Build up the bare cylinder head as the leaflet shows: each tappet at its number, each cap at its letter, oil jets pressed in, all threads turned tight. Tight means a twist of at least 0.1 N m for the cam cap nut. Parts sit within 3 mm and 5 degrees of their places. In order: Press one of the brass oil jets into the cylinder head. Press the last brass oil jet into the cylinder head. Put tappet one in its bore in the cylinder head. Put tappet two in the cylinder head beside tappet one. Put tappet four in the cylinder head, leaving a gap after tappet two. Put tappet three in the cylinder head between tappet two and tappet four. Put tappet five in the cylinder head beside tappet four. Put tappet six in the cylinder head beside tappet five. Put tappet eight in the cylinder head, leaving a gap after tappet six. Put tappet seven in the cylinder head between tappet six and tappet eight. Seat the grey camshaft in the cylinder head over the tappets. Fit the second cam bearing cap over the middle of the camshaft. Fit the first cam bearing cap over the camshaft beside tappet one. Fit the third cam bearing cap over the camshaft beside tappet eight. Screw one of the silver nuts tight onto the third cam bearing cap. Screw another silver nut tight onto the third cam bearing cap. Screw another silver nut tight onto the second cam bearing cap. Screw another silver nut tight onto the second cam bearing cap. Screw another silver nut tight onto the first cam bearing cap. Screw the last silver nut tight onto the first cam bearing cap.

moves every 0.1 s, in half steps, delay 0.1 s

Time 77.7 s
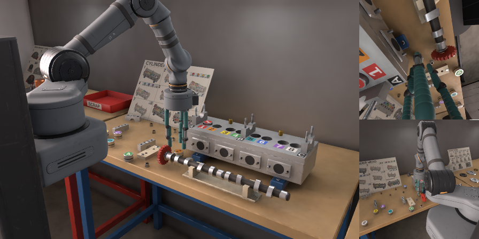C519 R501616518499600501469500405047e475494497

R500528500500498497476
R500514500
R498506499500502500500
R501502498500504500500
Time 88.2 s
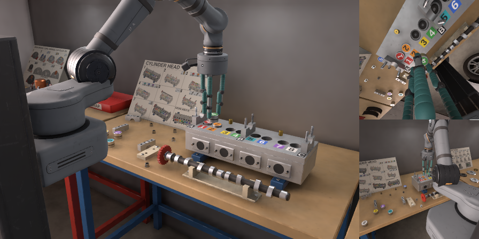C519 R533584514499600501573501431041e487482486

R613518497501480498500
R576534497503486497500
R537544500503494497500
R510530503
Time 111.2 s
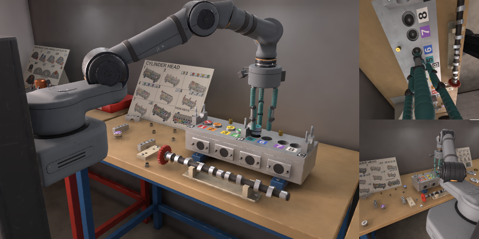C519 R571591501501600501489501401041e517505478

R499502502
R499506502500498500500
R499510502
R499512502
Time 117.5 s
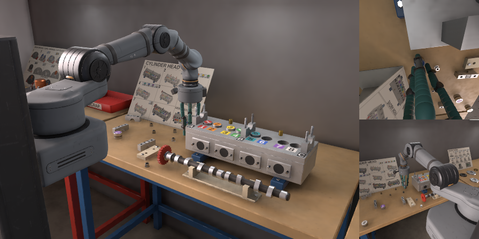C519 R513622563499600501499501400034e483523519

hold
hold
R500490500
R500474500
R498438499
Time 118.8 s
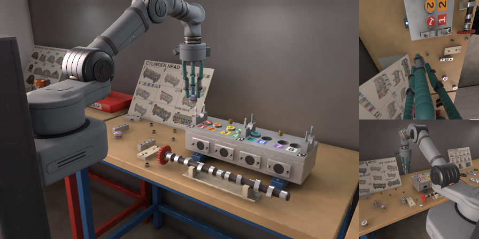C519 R517578557501600502496502400033e481497509

R584464411
R586480408499504502500
R588490409
R589498408498502499500e553506453
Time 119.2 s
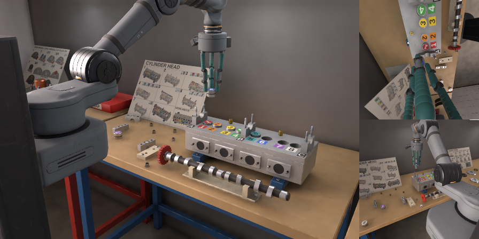C519 R534569539500600502494502400033e491492497

R589504408498502499500e553512453
R587508411500502500500
R588512409500504500500
R588524409
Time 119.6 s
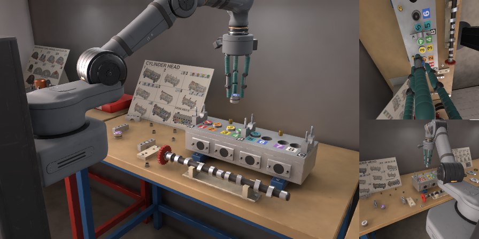C519 R554569520500600501492501400033e504494487

R583536415500502497500
R568562429500502497500
R553582448
R532580469
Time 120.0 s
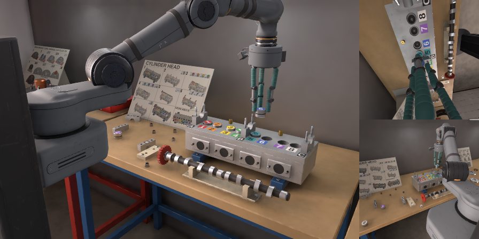C519 R571578501500600501490501401033e517501477

R515562486
R503534497
hold
hold
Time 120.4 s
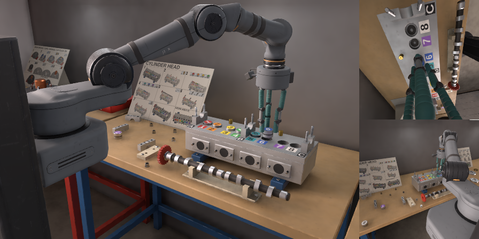C519 R576592497501600501490501401033e521507475

hold
R500500500
R499504502
R500508503
R500510503
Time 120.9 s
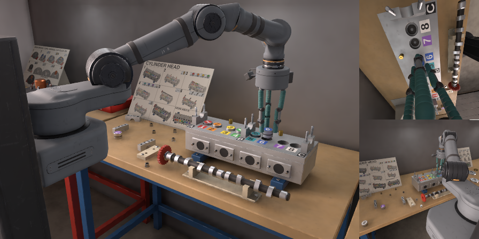C519 R576592497501600501490501401033e521507475

R500510500502502501500
R498508499
R500508500500500500500
R499508502
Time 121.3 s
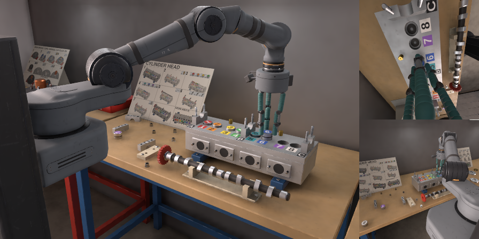C519 R576594497500600502489502401033e521508475

R499510502
R500510500
R500510500
R500510500
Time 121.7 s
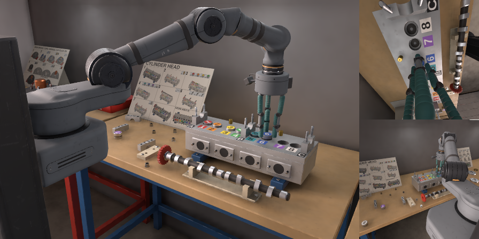C519 R576596497501600501489501401033e521509476

R499510502
hold
hold
R500502500500500500510
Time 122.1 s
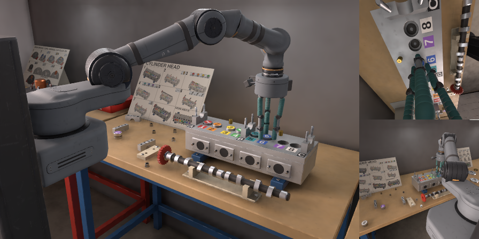C519 R576598497501600501489501401033e522510476

R500500500500500500507
hold
hold
hold
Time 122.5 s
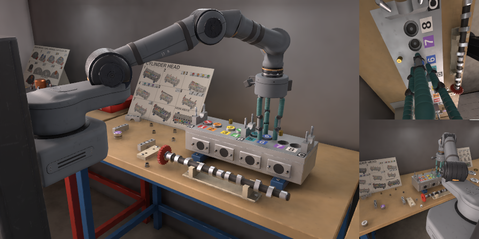C519 R576598497501600501489501401041e522510476

hold
R500498500
R500490500
R500474500
R498438499500496500500
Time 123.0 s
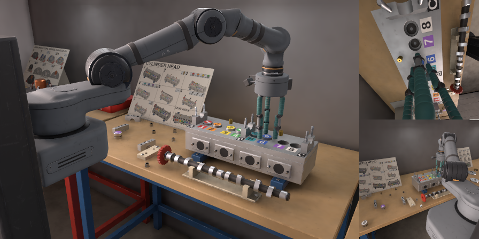C519 R576596497501600501489501401041e521510476

R493406499499492502506
R471394507499490502500
R443404520500488503500
R411440537500488503500
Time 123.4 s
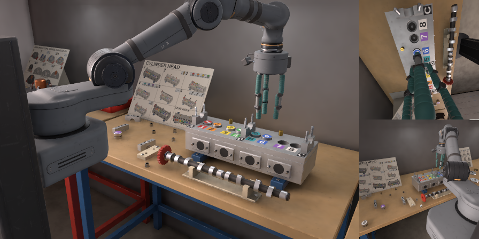C519 R572577498501600501496502400047e518501475

R387480546499488502500e405438534
R378506548497488500500
R376518549499488502500
R379522546497488503500
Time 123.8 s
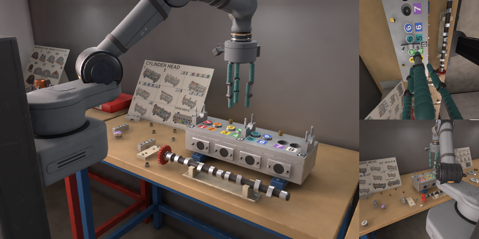C519 R548573508501600502505502400047e499486480

R381526543497488503500
R382528546499488502500
R380528548499490502500
R382530546499490502500
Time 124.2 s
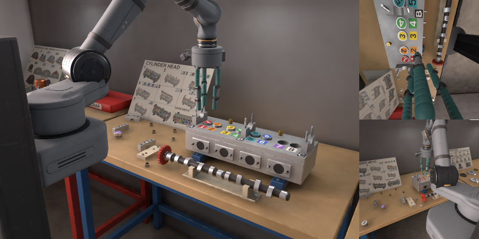C519 R522579517500600501513501401047e480480486

R383530545499488502500
R382532546500488503500
R382532546502488501500
R380532545500490500500
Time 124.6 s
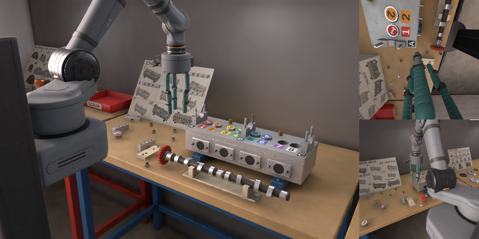C519 R496586527500600501522501402047e465478492

R383530545499490502500
R382530546500488503500
R383532545502488501500
R382532546500488500500
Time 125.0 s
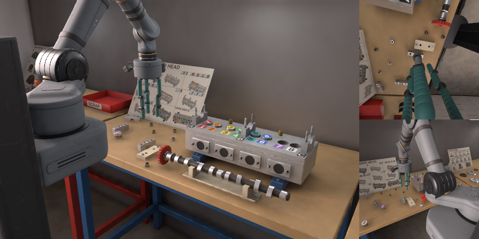C519 R471593536499600500530500404047e450478498

R383530545499490502500
R382530546502488501500e426524531
R383532545502488501500
R380530545502490501500
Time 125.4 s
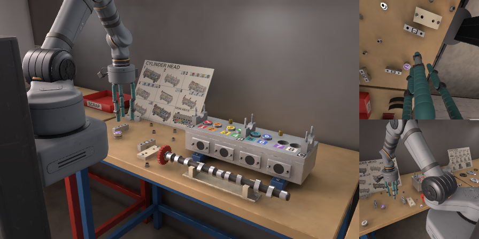C519 R445600546499600499538500407047e435483506

R382530546502490501500
R382532546502488501500
R382532546502488501500
R383530545503488500500
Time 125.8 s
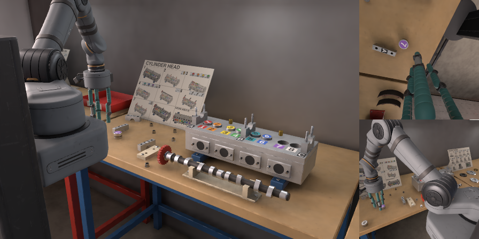C519 R419607555499600499545499411047e419490514

R387530543503490500500
R415532532502492501500
R446530523
R478518513503498503500
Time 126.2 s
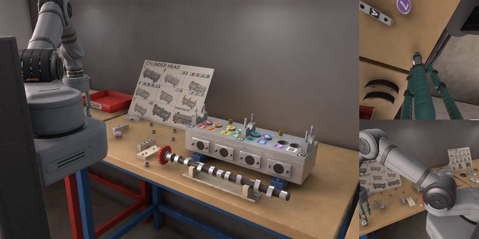C519 R398614563500600499551499414047e404500519

hold
R500500500
hold
R502502501
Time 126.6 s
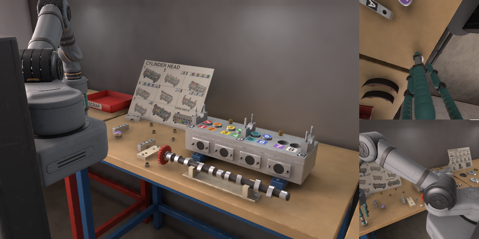C519 R396615564499600500552501414047e403502520

R502514501500498500500
R503528500501496498500
R500534500501494498500
R500530500500496500476
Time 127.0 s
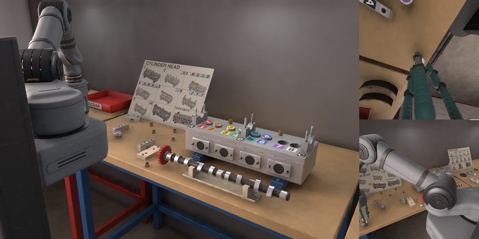C519 R396619564500600500553501415047e403504521

R500516500
R500506500500502500500
R500502500500504500500
hold
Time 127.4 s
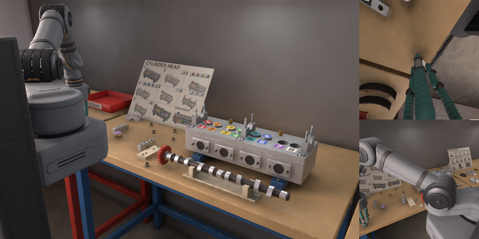C519 R396622564500600500553500416034e402507522

hold
R500490500
R505478497
R537466484
